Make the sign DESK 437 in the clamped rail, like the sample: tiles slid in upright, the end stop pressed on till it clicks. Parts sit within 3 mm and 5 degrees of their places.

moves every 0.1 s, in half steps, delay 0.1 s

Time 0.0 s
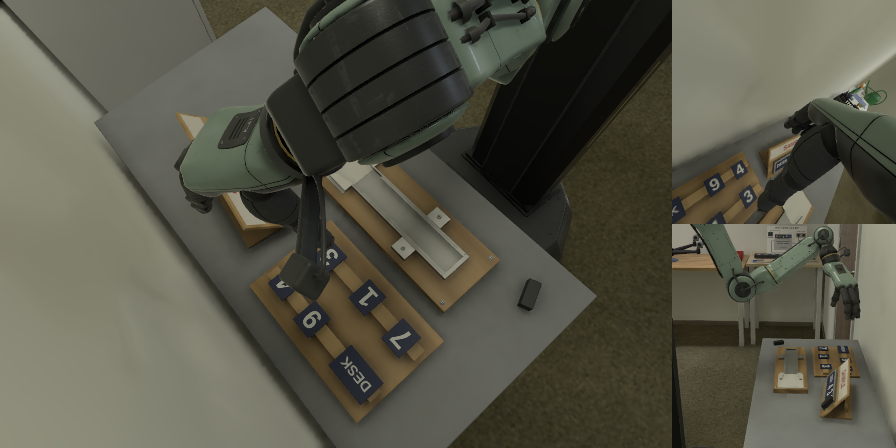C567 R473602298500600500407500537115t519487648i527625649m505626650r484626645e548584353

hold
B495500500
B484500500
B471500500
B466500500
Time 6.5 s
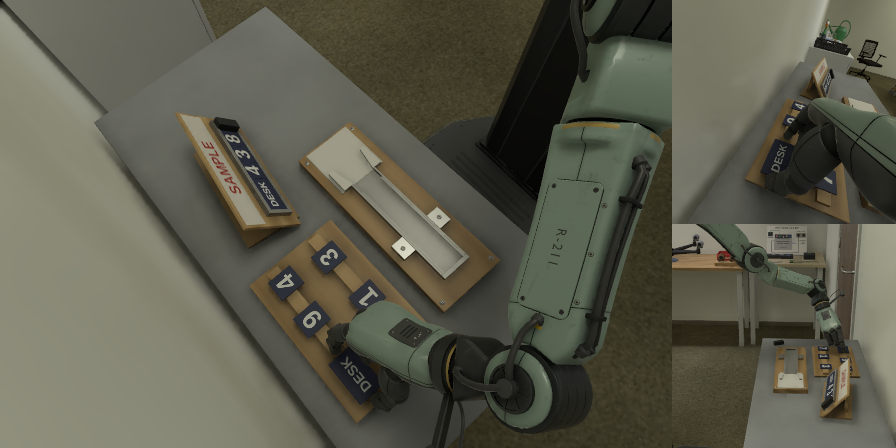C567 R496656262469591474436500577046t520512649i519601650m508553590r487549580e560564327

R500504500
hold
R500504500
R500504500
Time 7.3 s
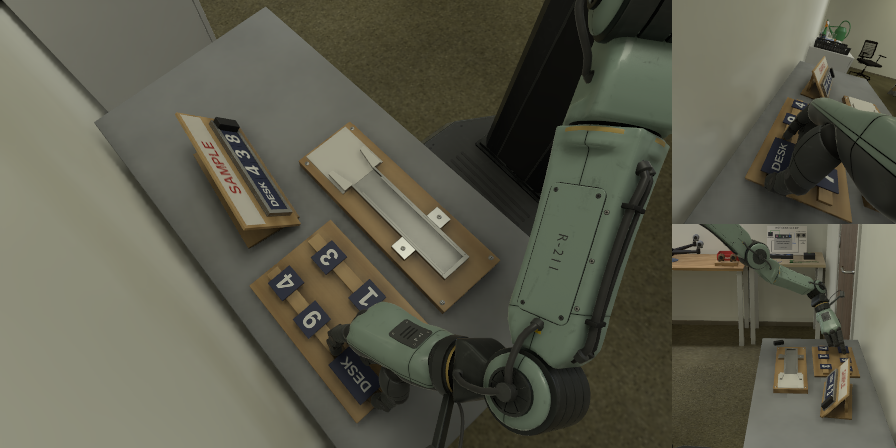C567 R496657262468591474436499577046t520512649i520601650m508553590r487549580e559562325

hold
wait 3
R500502500t500503500i500499500
Rt500506500i500495500
hold
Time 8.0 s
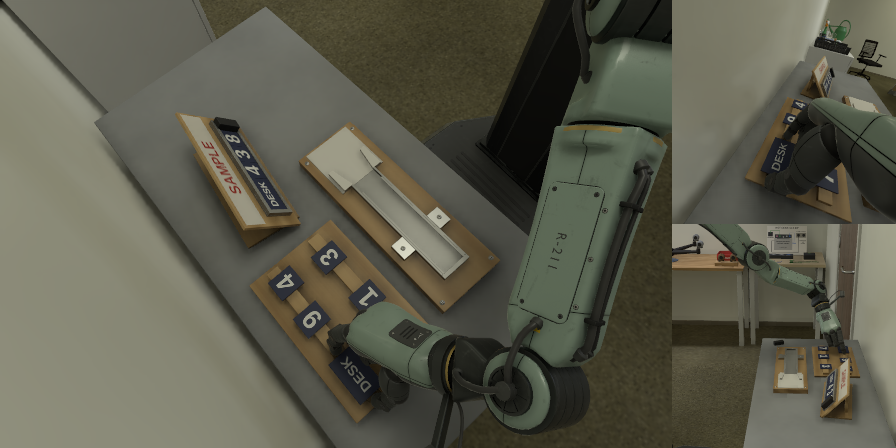C567 R496657262468591474436500577046t520512649i519601650m508553590r487549580e559562326

R500502500t500505500
Rt500504500i500495500
Rt500504500
Ri500495500
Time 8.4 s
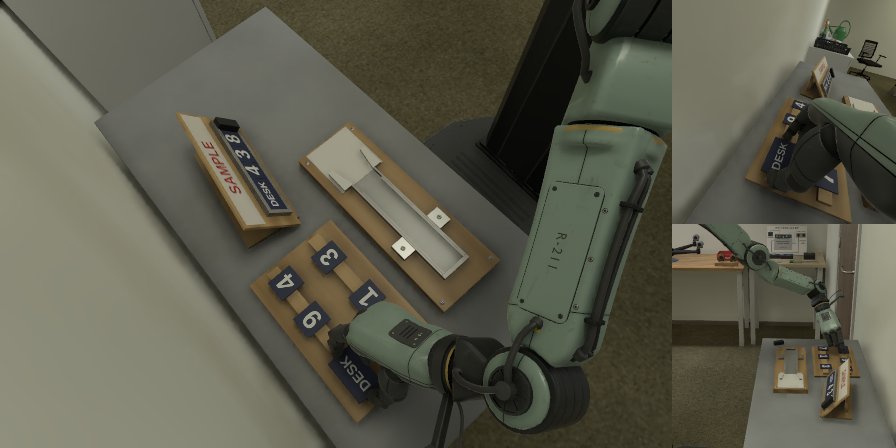C567 R496657262468591474436499577037t520519649i520597650m508553590r487549580e559562325

Ri500497500m500500499
Rt500506499i501493499m500500497r500500497
Ri501495499m500500496r500500496
Ri500495499m500500496
Rt500506499i500497500m501500496r500500497
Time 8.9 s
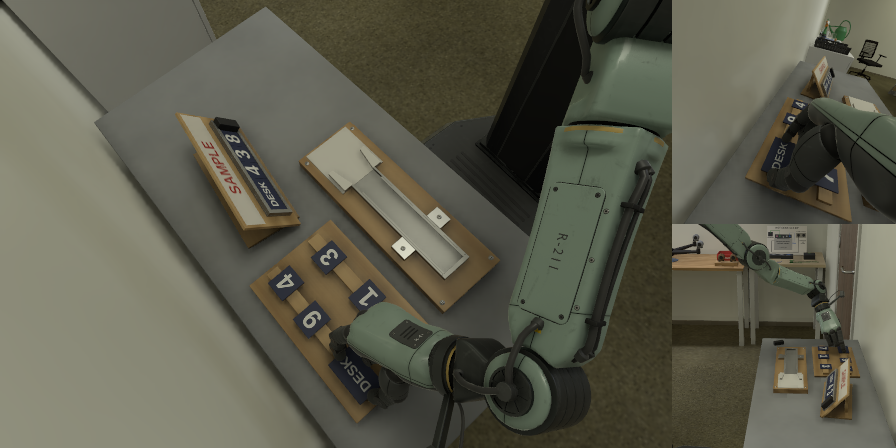C567 R496657262468591474436500577033t520520649i520592649m508553586r487549577e559562325

Rt500507499i500496500m501500496r500500497
Rt500508499i500495500m500500496r500500497
Rt500509499i500494500m500500496r500500497
Rt500510499m500500496r500501497
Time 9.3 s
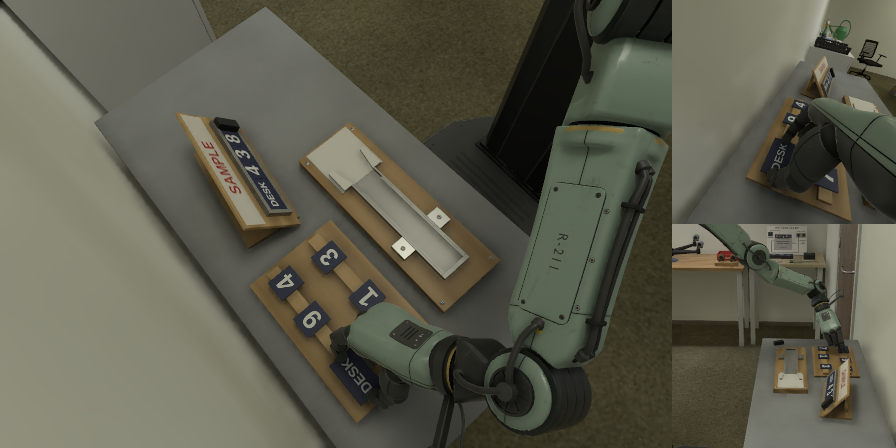C567 R496657261468591474436500577032t520520648i520590650m508553581r487549573e559562325

Rm500500497r500501497
Rt500507499m500501497r500501497
hold
Rr499501498
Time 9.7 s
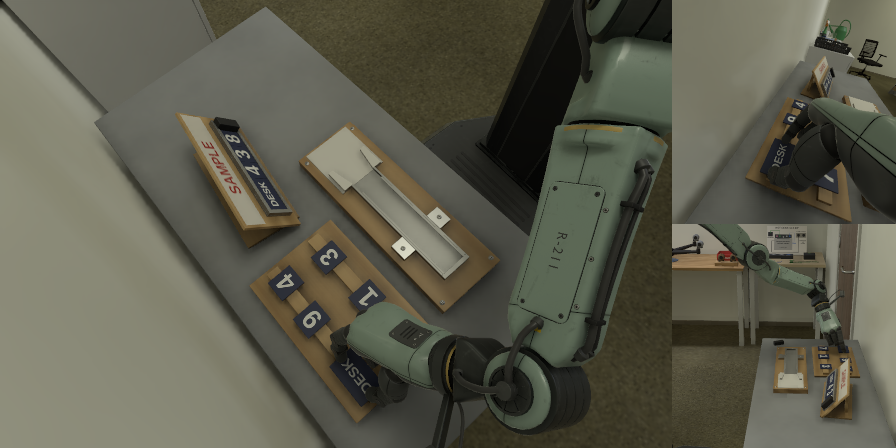C567 R496657262468591474436500577029t520523648i520589650m508554577r487550569e559563326

Rr499502499
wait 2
R499490501
R499476504
R500468516
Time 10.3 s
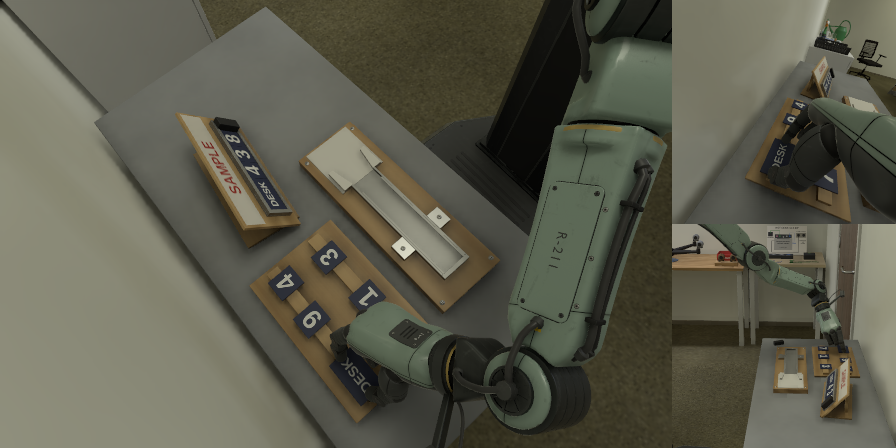C567 R496656262469591474436500577029t520524648i520590650m508554576r486552568e560564327

R499470528
R497476540
R494486556
R492496573500500500500
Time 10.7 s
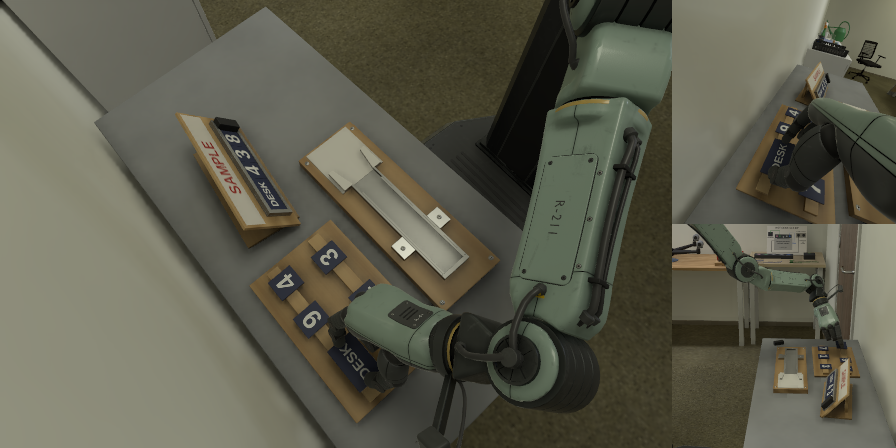C567 R496650267469591474436500577029t520524648i520590650m508554576r486552568e563573339

R491500588
R492500600
R492502605500500500500
R492502605503500500500
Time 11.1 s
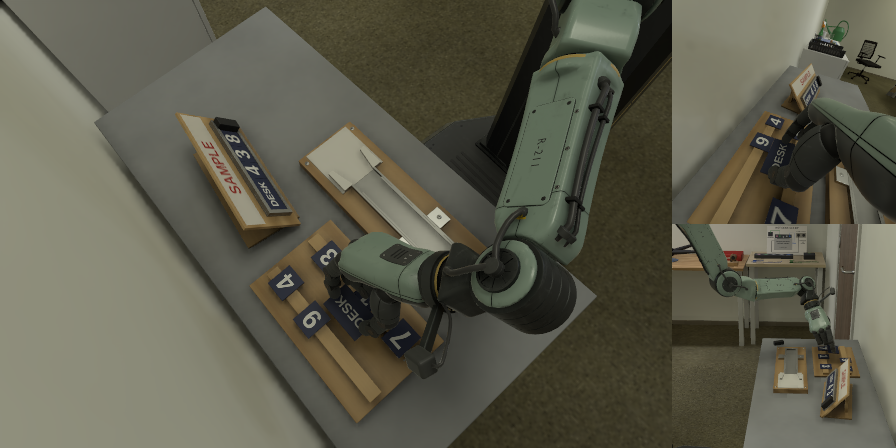C567 R494649283470592474436500576029t520524648i520590650m508554576r486552568e567584358

R491502604
R491502604
R491500604
R492500603
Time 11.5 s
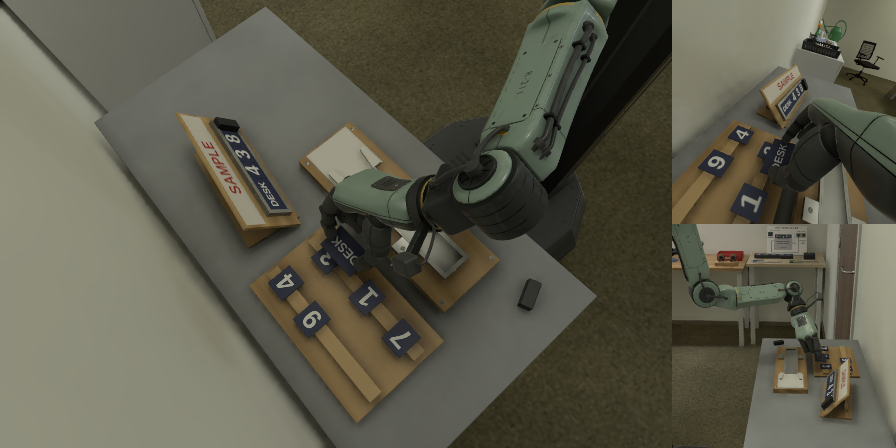C567 R493649308470592475435500576029t520524648i520590650m508554576r486552568e573590378

R494500604501502499500
R492500603
R492502600503500500500
R493502598
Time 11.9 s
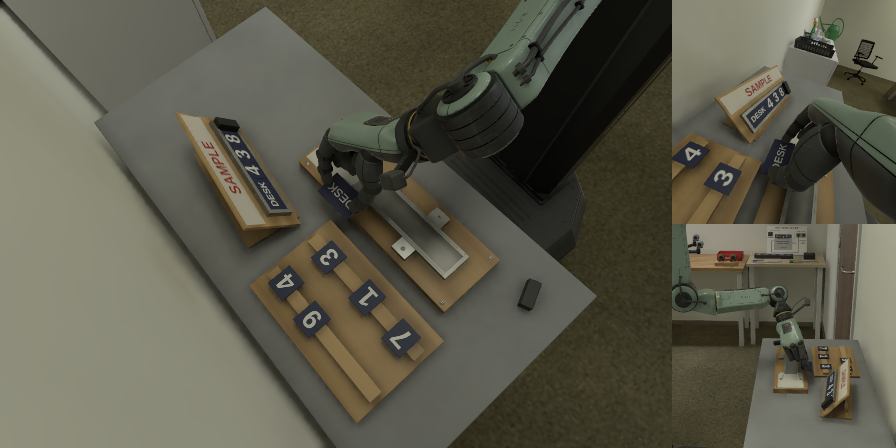C567 R491649331471592475436501576029t520524648i520590650m508554576r486552568e582591393

R494504583
R495508563
R497514543
R497520527
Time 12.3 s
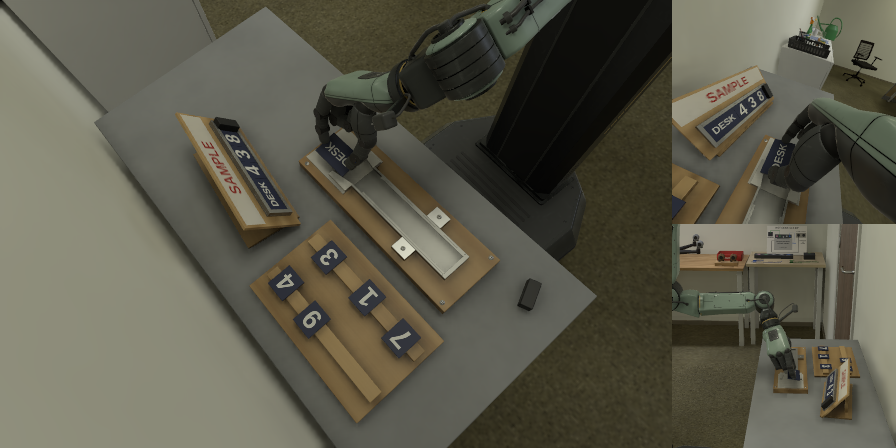C567 R490650349472593475435501576029t520524648i520590650m508554576r486552568e591590402

R498516511
hold
R500500500
hold
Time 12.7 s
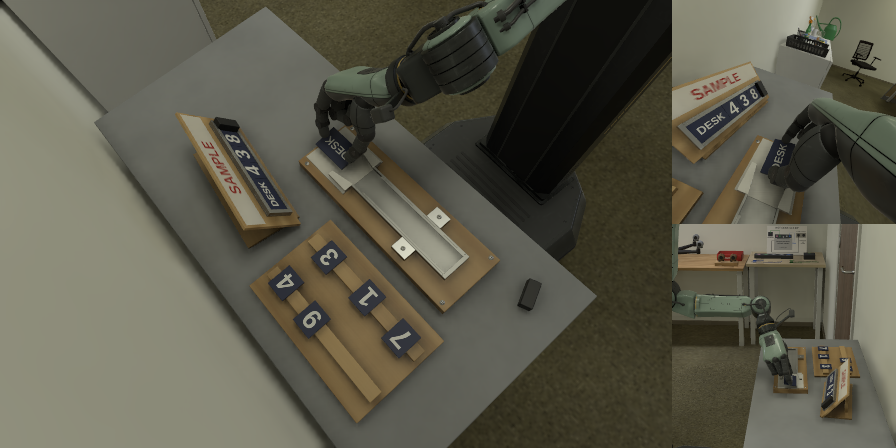C567 R490653353471593476435500576029t520524648i520590650m508554576r486552568e593590403

hold
R500506497
R500512494
R501512493
R504510493
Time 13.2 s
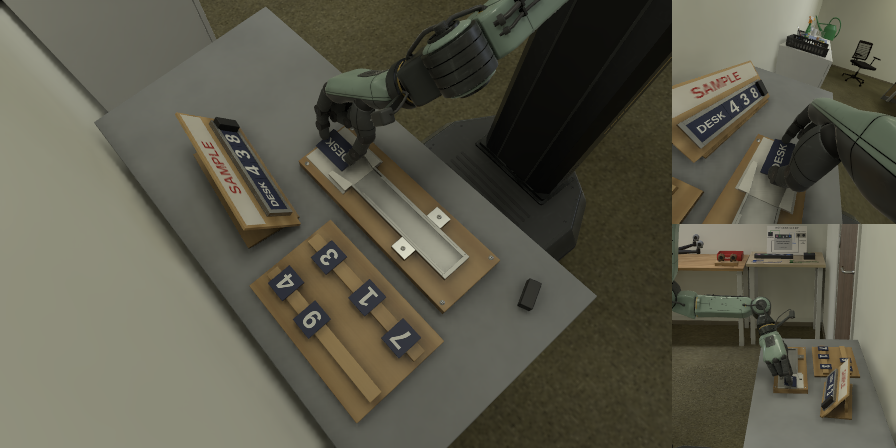C567 R490654353471593476435500576029t520524648i520590650m508554576r486552568e592590403

R508508491
R512504489
R517502483
R523502475
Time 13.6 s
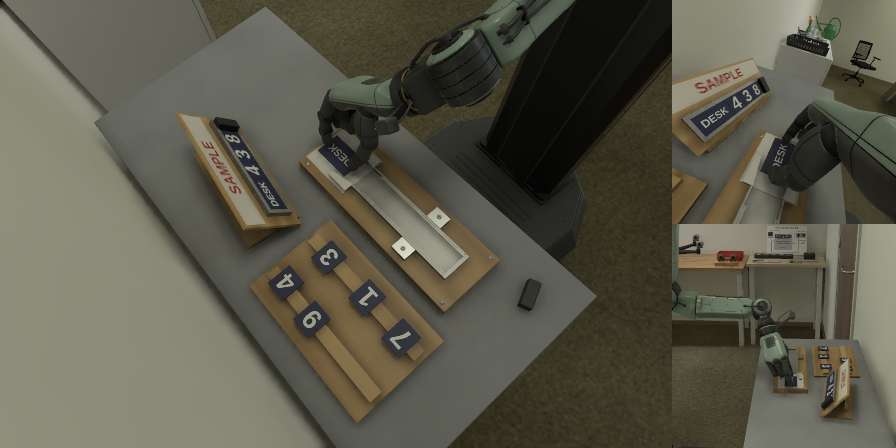C567 R491655350471593476435500576029t520524648i520590650m508554576r486552568e591590403

R526502467
R530502463
R534502461
R534502461
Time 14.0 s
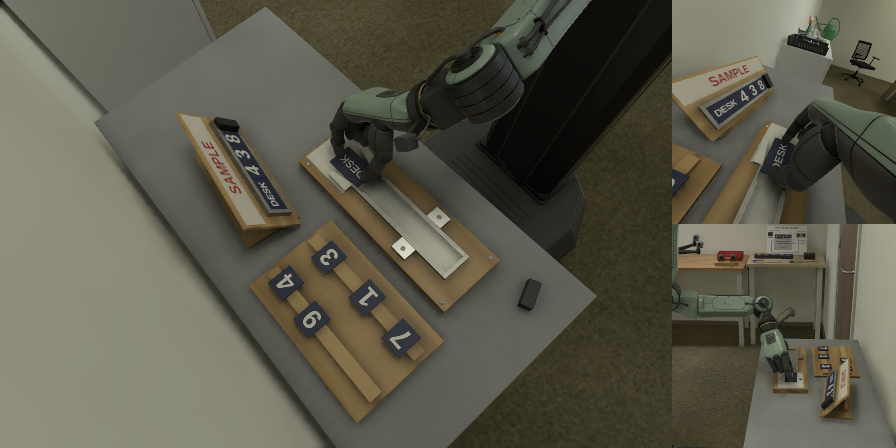C567 R497655344470592476436499576029t520524648i520591650m508554576r486552568e589590403

R533502463
R532502461
R532502461
R530502463
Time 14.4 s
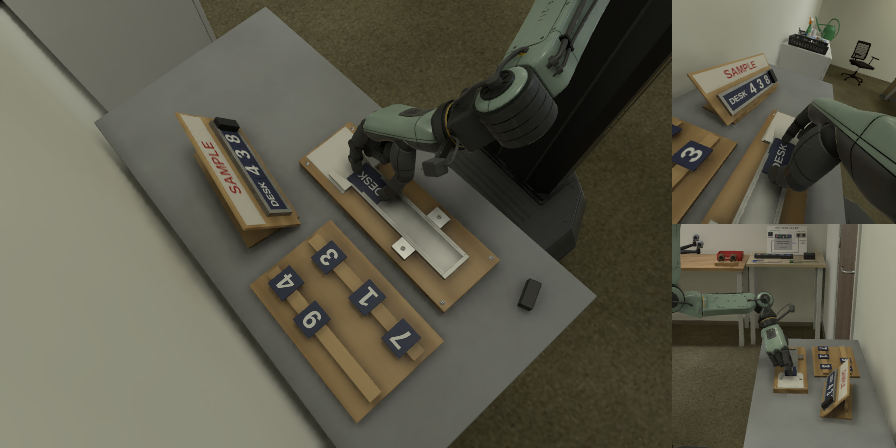C567 R504655335470592476436499577029t520524648i520591650m508554576r486552568e586591402

R525502472t500503500i501497500m500500502r500499501
R516502482t499497501i500501500m500499507r501497506
R506502490t499492501i499505500m500499512r500498508
Rt499491501m500498509r500499507
